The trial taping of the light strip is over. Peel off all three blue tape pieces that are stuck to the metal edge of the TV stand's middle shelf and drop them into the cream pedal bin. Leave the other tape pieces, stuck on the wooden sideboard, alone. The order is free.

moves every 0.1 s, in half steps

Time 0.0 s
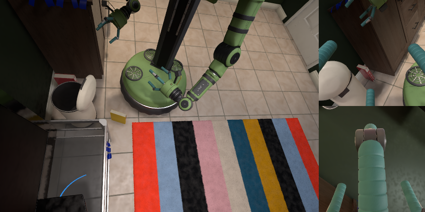C564 R460667419436529429560462430102e465598494 L530669370431507572572494570102e601619371

hold
L511494496500498500500
L526482490500496500500
L554464480500490500500
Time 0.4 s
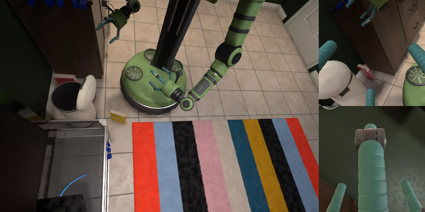C564 R460667419436529429560462430102e465598494 L532668369430507571571494570102e603619371

L582444471500486500500
L608426461500482500500
L625414455500480500500
L632408450500478500500
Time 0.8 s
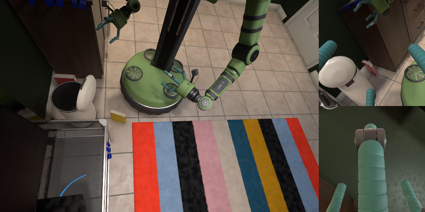C564 R460667419436529429560462430102e465598494 L548658364424508564564494577102e622616375

L636406451502478502500
L636404449502476502500
L636404449502476502500
L634406451502478502500
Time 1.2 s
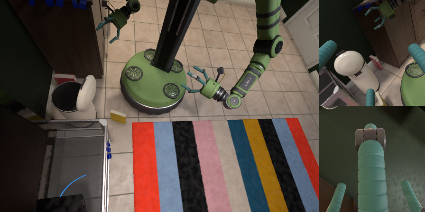C564 R460667419436529429560462430102e465598494 L568643356416508554553494584102e643606379

L631408452502478502500
L614420458500482502500
L593434464500484502500
L561456475
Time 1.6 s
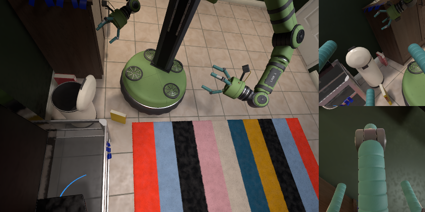C564 R460667419436529429560462430102e465598494 L586631350411507545545495589102e656594382

hold
L515490494
hold
L502498498
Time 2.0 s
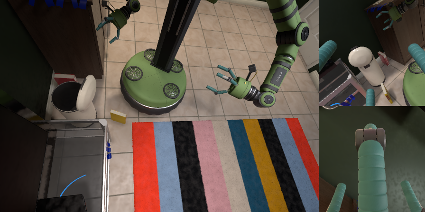C564 R460667419436529429560462430102e465598494 L589629349410507544544495590102e658591382

hold
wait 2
R501502496496502497500
R500504490491506490500
R501508480484510483500
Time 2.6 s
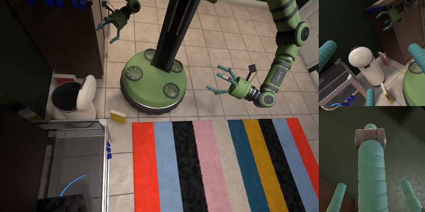C564 R460668419436529429558459430102e465599494 L589629349410507544544495590102e658591382

R501510470478514476500
R503512458469518469500e512530476
R505514446462522461500e513538468
R507516434453524454500e517544460
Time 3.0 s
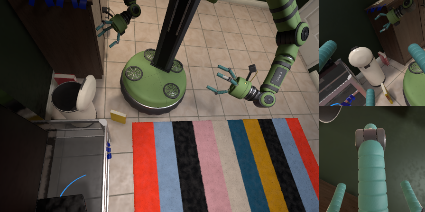C564 R461669412434528431543439433102e467603491 L589629349410507544544495590102e658591382

R509518422446528447500e522548455
R510516411439530439500e523552447
R514514399432532434500e524554437
R519510386427532427500e526556429
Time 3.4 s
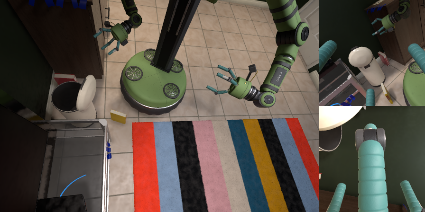C564 R463672399431527433510412454102e471611483 L589629349410507544544495590102e658591382

R523506374421534422500e527556419
R528498363416534417500e529554411
R532490353413532415500e528550401
R538480344409532412500e527544395
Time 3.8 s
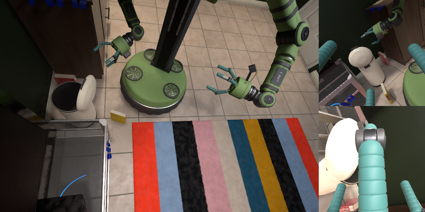C564 R467672378431527433465406498102e475619470 L589629349410507544544495590102e658591382

R542470339408530408500e526538389
R547460335408528406500e527532385
R551448334408524406500e525524383
R557440335410522406500e525516381
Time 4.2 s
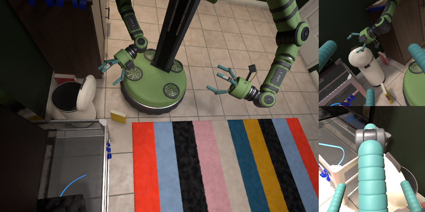C564 R474666353434527430430444544102e480625453 L589629349410507544544495590102e658591382

R561428338413518409500e525508381
R562420344417516410500e525500383
R565414352421512414500e524492388
R565412365426510417500e523486394
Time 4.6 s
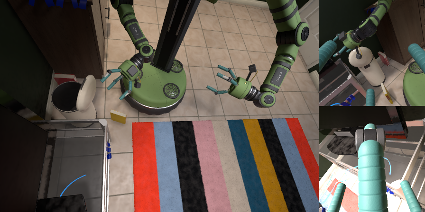C564 R484654329440524424422505563102e484626435 L589629349410507544544495590102e658591382

R565410377434508422500e522482402
R561412388439506427500e519480410
R558414402446502434500e517478420
R554422416453500442500e515478430
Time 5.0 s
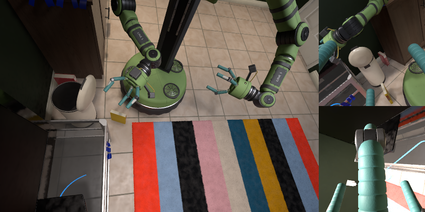C564 R493641312446521418436552556102e488623420 L589629349410507544544495590102e658591382

R548430431460500449500e514478441
R540440444468500458500e512480451
R531452456475500468500e510484463
R523466469483498477500e506488475
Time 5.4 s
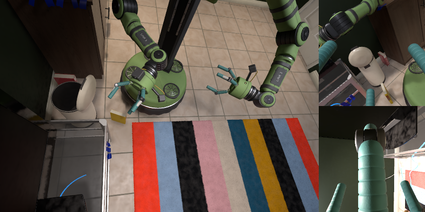C564 R499632304450518415449573546102e490620411 L589629349410507544544495590102e658591382

R515478482490498486500
hold
hold
hold
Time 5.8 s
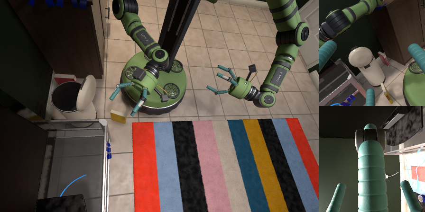C564 R501630302452518414453577542102e491619410 L589629349410507544544495590102e658591382

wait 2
R498504500 L500504500
R498508500e500508500 L500508500e502506500
R500518500e500518500 L500518500e502516500
R500526500e500528500 L500526500e502524500
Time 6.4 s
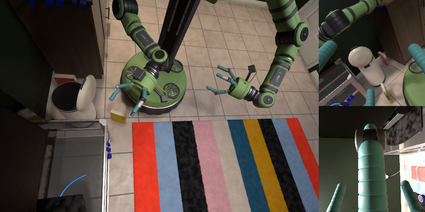C564 R500631302452518414453577542102e491620410 L589630349410507544544495590102e658592382

R500536500e500536500 L500534500e502534500
R500544500e500544500 L500544500e502542500
R500552500e500552500 L500552500e500552500
R500560500e500556500 L500560500e498560500
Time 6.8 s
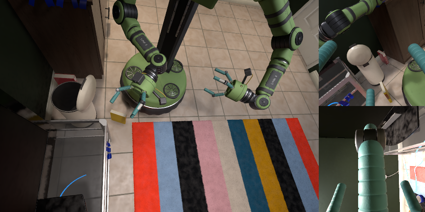C564 R500637302452518414453577542102e491626410 L589637349410507544544495590102e658598382

R500568500e502558500 L500568500e496564501
R500568500e502558500 L500568500e496564501
R500566500e502558500 L500566500e496562499
R500560500e502558500 L500560500e500560500
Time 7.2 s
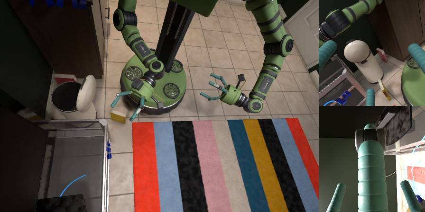C564 R500646302452518414453577542102e491635410 L589645349410507544544495590102e657608382

R500558500e500558500 L500558500e500558500
R500558500e500558500 L500558500e502558500
R500558500e500558500 L500558500e500558500
R500556500e500558500 L500558500e502556500
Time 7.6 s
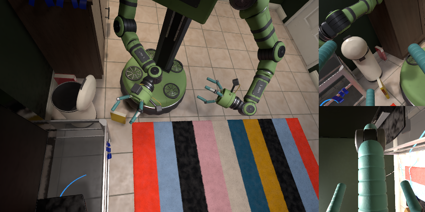C564 R501656302452518414453577542102e491643410 L589656349410507544544495590102e657617382

R500558500e500558500 L500558500e500558500
R500556500e500558500 L500558500e502558502
R500560500e500558500 L500560500e500560502
R500558500e500558500 L500558500e500558502
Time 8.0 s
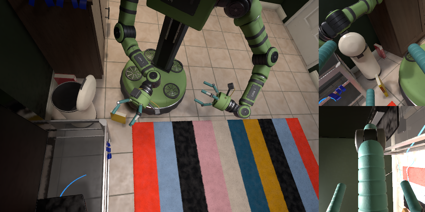C564 R501665302452518414453577542102e491652410 L589665349410507544544495590102e657626382

R500558500e500558500 L500558500e502556500
R500556500e500558500 L500556500e502556500
R500556500e500558500 L500556500e502556500
R500556500e500558500 L500556500e502556500
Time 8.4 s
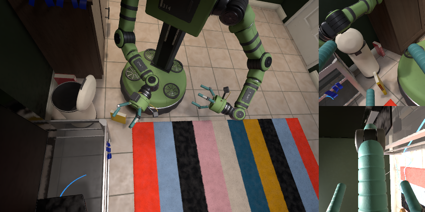C564 R501674302452518414453577542102e491661410 L589673349410507544544495590102e657635382

R500560500e500558500 L500560500e500558500
R500560500e500558500 L500560500e500558500
R500560500e500558500 L500560500e500558502
R500556500e500558500 L500556500e500558502
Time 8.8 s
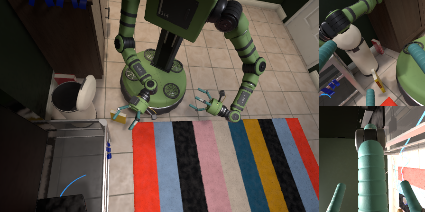C564 R501683302452518414453577542102e491670410 L589683349410507544544495590102e657643382

R500556500e500558500 L500556500e502556502
R500554500e500558500 L500556500e502556500
R500558500e500558500 L500558500e500558500
R500558500e500558500 L500558500e500558500
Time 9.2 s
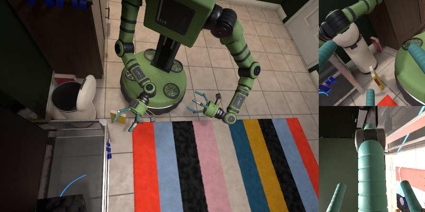C564 R501690302452518414453577542102e491679410 L589690349410507544544495590102e657652382

R500560500e500558500 L500560500e500560500
R500558500e500558498 L500558500e502558500
R500558500e500558498 L500558500e502558500
R500558500e500558500 L500558500e502558500
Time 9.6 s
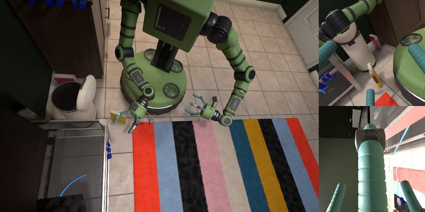C564 R501700302452518414453577542102e491688410 L589700349410507544544495590102e657661382

R500558500e500558500 L500558500e502558500
R500560500e500558500 L500560500e500560500
R500558500e500558500 L500558500e500558500
R500558500e500558500 L500558500e500558500
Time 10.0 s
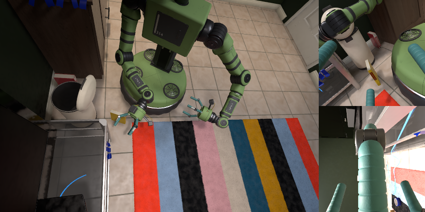C564 R501709302452518414453577542102e491697410 L589709349410507544544495590102e657670382

R500556500e500558500 L500556500e502556500
R500558500e500558500 L500556500e502558500
R500558500e500558500 L500558500e502558500
R500560500e500558500 L500560500e500560500
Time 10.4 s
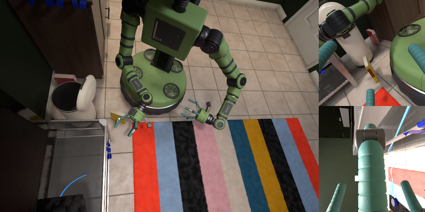C564 R501717302452518414453577542102e491706410 L589717349410507544544495590102e657679382

R500556500e500558500 L500558500e502558500
R500552500e500558500 L500552500e504554501
R500544500e498556498 L500544500e506548501
R500534500e498546498 L500534500e506538501
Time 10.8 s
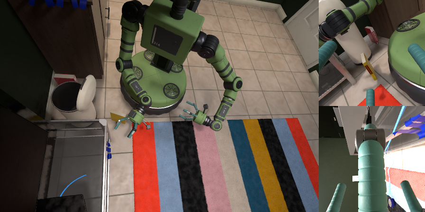C564 R501726302452518414453577542102e491715410 L589726349410507544544495590102e658687382

R500526500e498532498 L500526500e504528501
hold
hold
hold
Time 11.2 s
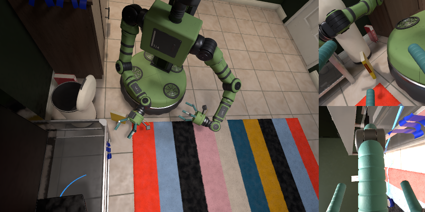C564 R501729302452518414453577542102e490719410 L589729349410507544544495590102e658691382

hold
R500504500 L500504500
R500512500e502512500 L500512500e500512500
R500528500e502526500 L500528500e500528500
R500546500e502544500 L500546500e498546500
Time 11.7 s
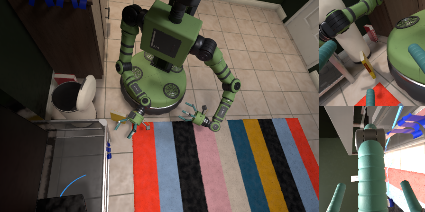C564 R501731302452518414453577542102e491720410 L589731349410507544544495590102e658692382

R500564500e502554500 L498564500e496560499
R500570500e502558500 L500570500e494566499
R500568500e502558500 L500566500e496564499
R500562500e502558500 L500562500e498560500
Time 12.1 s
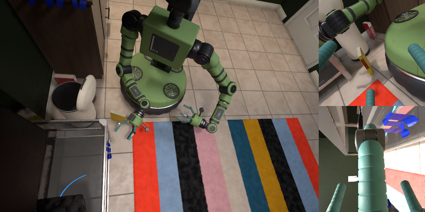C564 R501739302452518414453577542102e491728410 L589739349410507544544495590102e657701382

R500556500e500558500 L500556500e500556500
R500556500e500558500 L500556500e502556500
R500550500e498558498 L500552500e504554501
R500540500e498552498 L500540500e506544501
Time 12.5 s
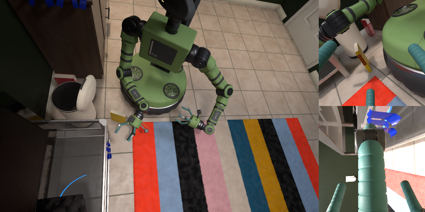C564 R501749302452518414453577542102e491737410 L589749349410507544544495590102e657710382

hold
hold
hold
hold
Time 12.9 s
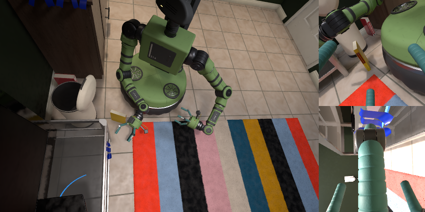C564 R501752302452518414453577542102e491741410 L589752349410507544544495590102e658713382

R486508500496506497460
R470514499495512493460
R448524498492522489460
R434530495490528486460
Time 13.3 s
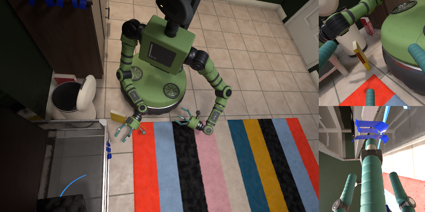C564 R496754301447517417459580543051e491741409 L589752349410507544544495590102e658713382

R434530495490528486475
R442526497492524489500
R462518500495516491500
hold
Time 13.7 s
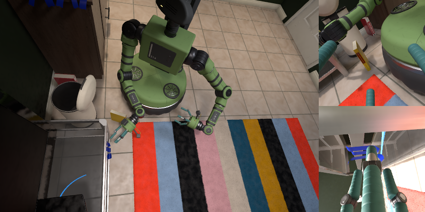C564 R487758301438517424469584544040e493740407 L589752349410507544544495590102e658713382

hold
hold
hold
R492502489
R485502479
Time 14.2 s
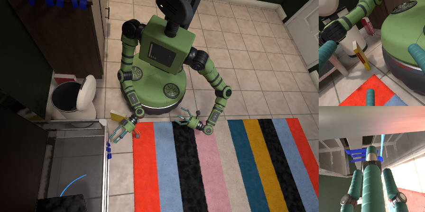C564 R486758300437518424470584544040e493740407 L589752349410507544544495590102e658714382

R477504470
R473506467
R471506467
R473506469
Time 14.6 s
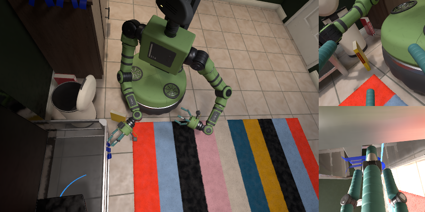C564 R482759295437518424470584544040e493738403 L589752349410507544544495590102e658714382

R480504476
R490504486500500500500
hold
R500502500500500500460
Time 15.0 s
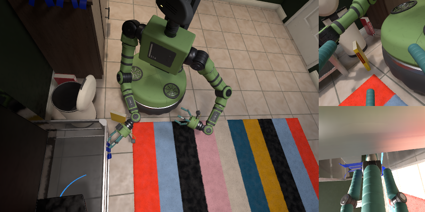C564 R481760293437518424470584544040e492736401 L589752349410507544544495590102e658714382

R500500500
hold
hold
hold
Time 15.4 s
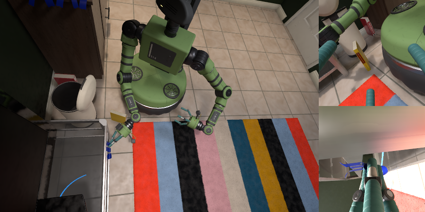C564 R481759293437517424470585544003e492736401 L589752349410507544544495590102e658714382

hold
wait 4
R502502502497502483500
R504502503491502468500
R506500503486504447500e492510515
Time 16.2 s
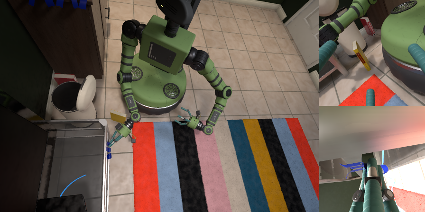C564 R481759293439521424477588542003e492736401 L589752349410507544544495590102e658714382

R507500505484506437500
R509498506481508428500
R511496506482508424500
R513494506482510422500
